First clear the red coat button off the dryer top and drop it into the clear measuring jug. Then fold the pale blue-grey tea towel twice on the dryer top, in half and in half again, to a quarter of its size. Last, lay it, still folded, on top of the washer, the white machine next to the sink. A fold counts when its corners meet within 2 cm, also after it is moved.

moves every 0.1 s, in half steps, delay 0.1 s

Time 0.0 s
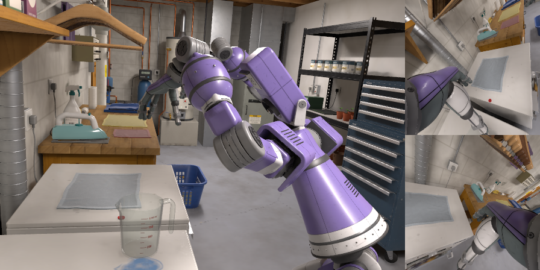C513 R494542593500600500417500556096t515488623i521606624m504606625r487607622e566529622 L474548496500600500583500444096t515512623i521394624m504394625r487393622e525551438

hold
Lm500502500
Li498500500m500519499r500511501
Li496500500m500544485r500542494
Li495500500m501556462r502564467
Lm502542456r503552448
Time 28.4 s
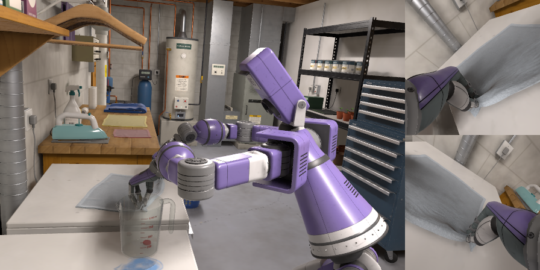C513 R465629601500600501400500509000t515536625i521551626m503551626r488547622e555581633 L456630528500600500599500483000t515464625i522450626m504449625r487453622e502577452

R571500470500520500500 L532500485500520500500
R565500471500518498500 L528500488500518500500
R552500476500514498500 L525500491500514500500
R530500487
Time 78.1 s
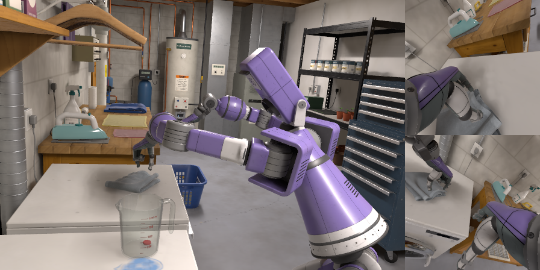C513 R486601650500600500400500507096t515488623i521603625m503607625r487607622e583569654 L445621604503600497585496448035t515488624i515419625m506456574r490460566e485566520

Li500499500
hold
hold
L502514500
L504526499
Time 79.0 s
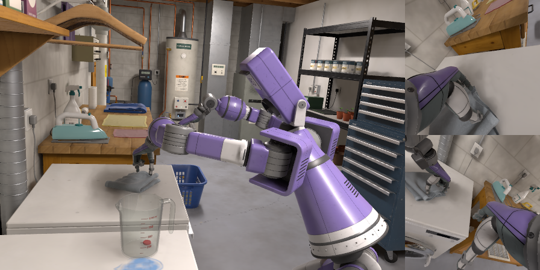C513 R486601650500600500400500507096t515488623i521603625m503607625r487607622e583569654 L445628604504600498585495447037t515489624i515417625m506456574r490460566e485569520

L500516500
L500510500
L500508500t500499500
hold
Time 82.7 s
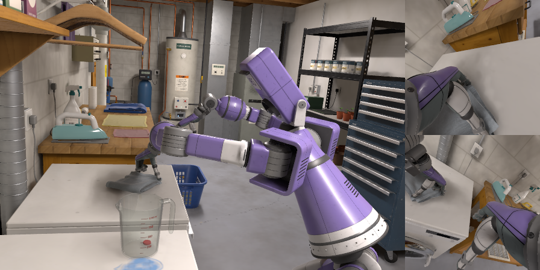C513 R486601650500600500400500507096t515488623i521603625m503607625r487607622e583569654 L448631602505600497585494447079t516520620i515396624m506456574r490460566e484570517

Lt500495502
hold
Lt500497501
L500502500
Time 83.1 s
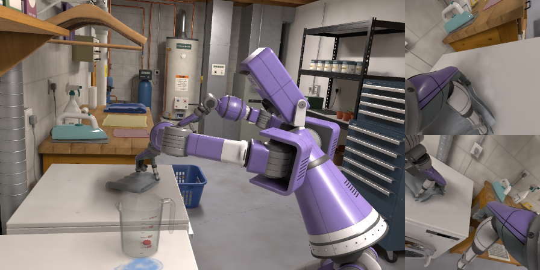C513 R486601650500600500400500507096t515488623i521603625m503607625r487607622e583569654 L448631602505600497585495447071t515513623i515396624m506456574r490460566e484570517

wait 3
L500502500
Lt500499500
hold
hold
Lt500500499
Lt500502498
Lt499504498i499498499
Li499497499
hold
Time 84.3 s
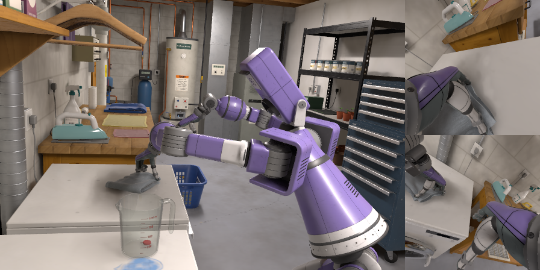C513 R486601650500600500400500507096t515488623i521603625m503607625r487607622e583569654 L448632602505600497585494447072t515514621i515396624m506456574r490460566e484570517

Li500497499
hold
Li501501500
L500498500t501500500
L500490500
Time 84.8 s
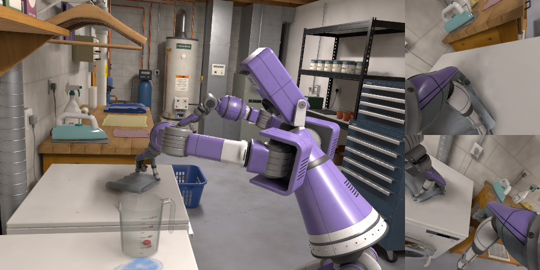C513 R486601650500600500400500507096t515488623i521603625m503607625r487607622e583569654 L449632602505600497585495447076t514516620i515393623m506456574r490460566e484570517

L500476500t501501500
L500462502t500498502
L499450513t500497502e504474511
L492444530t500497502e510472535
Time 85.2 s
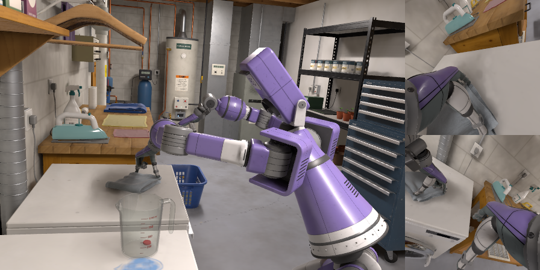C513 R486601650500600500400500507096t515488623i521603625m503607625r487607622e583569654 L449627602505600497585495447075t515516621i516394623m506456574r490460566e484568517

L491452535e510478539
L496474521
L499494504
hold
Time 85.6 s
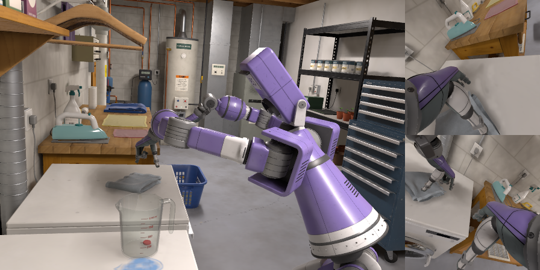C513 R486601650500600500400500507096t515488623i521603625m503607625r487607622e583569654 L447618607505600497585494447072t515512623i516394623m506456574r490460566e486564523

hold
hold
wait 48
L502506500500498498500t500498501i499508502
L502512500500496498500t500492501i500512502
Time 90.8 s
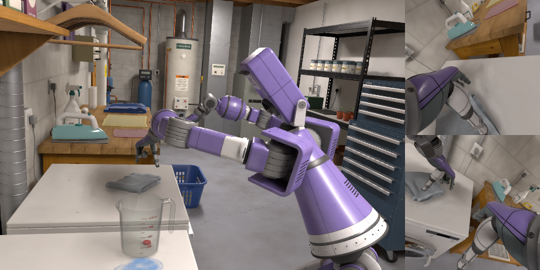C513 R486601650500600500400500507096t515488623i521603625m503607625r487607622e583569654 L447618607505600497585495447072t515513623i516394623m506456574r490460566e486564522

L502514502498494498500t500489502i500511502
L504514501497494497500t500493501i500507501
L504514499499494496500t500495500i500503500
L502514500500496498500t500496500
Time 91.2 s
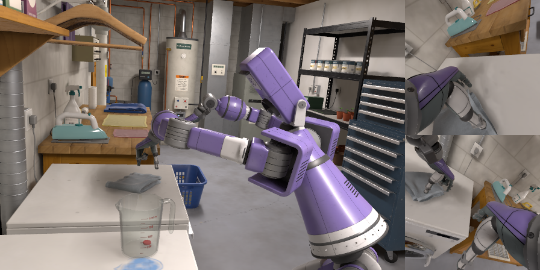C513 R486601650500600500400500507096t515488623i521603625m503607625r487607622e583569654 L448621607507600496587492450056t515503625i515406626m506456574r490460566e486565524

L502514500498496498500
L504514501498494498500t500495500i500505500
L502508502500496498500t500499500i499500500
Li500499500
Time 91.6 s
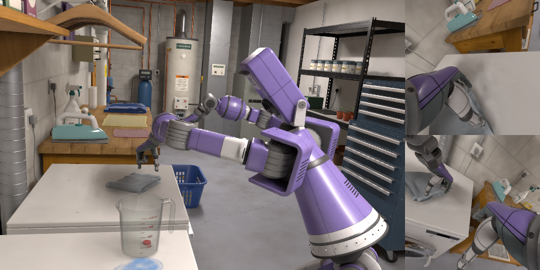C513 R486601650500600500400500507096t515488623i521603625m503607625r487607622e583569654 L449624607508600495588490454051t515499625i515409625m506456574r490460566e487566525

L500500498i500497500
hold
L500500500
hold
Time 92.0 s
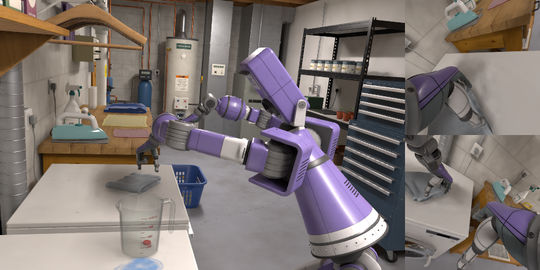C513 R486601650500600500400500507096t515488623i521603625m503607625r487607622e583569654 L449624607509599495588490454051t515499625i515408625m506456574r490460566e486566525

L500502500
L500510498497500497500
L499518496496500493500
L498516490
L498510482499500496500
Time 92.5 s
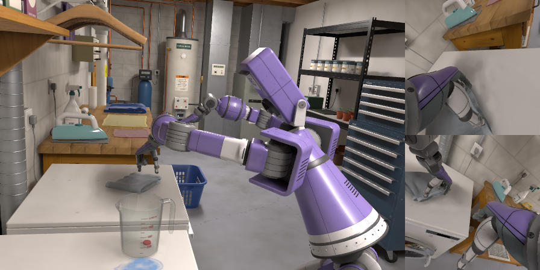C513 R486601650500600500400500507096t515488623i521603625m503607625r487607622e583569654 L449627606512599494588486454051t515499625i515408625m506456574r490460566e487568526

L498504474
L498502470500500500500
L499500478
hold
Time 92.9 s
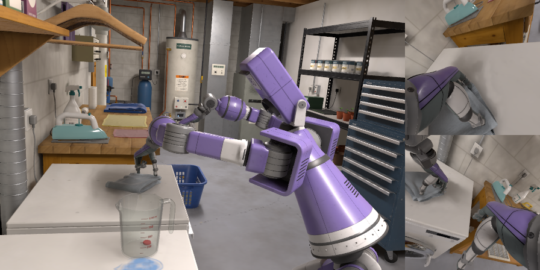C513 R486601650500600500400500507096t515488623i521603625m503607625r487607622e583569654 L448628601513599494588486454051t515499625i515408625m506456574r490460566e485568521

hold
hold
L500506500501500506500
L502512500504500511500e498496490
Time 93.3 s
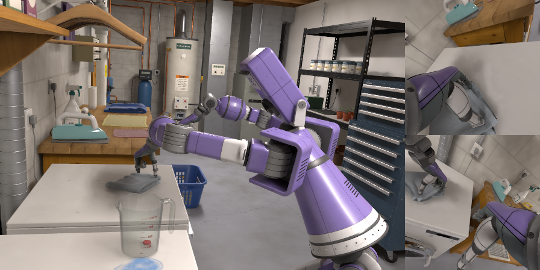C513 R486601650500600500400500507096t515488623i521603625m503607625r487607622e583569654 L448627601512599494588486454051t515499625i515408625m506456574r490460566e485568520

L504518499506500509500
L502516502503500503500
L500512500
L500506500
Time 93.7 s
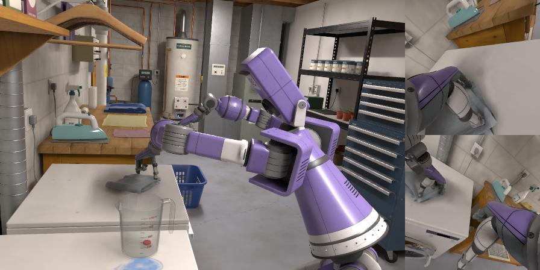C513 R486601650500600500400500507096t515488623i521603625m503607625r487607622e583569654 L449630601507600496588492454051t515499625i515408625m506456574r490460566e485568518

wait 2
L502506500t500506500i501493500
L505506497500500500500t500514498i501486498
L505506497t500517496i501483496
L505506497500500500500t500515496i501485495
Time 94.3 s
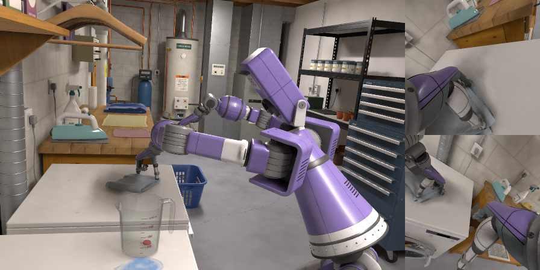C513 R486601650500600500400500507096t515488623i521603625m503607625r487607622e583569654 L449630600506600497589493454064t515507624i515400625m506456574r490460566e484568517

L505506497t500505499i501492497
L505504497500500500500t500498501i501498499
L505502497t500495502i501503502
L505502497500500500500i500507503
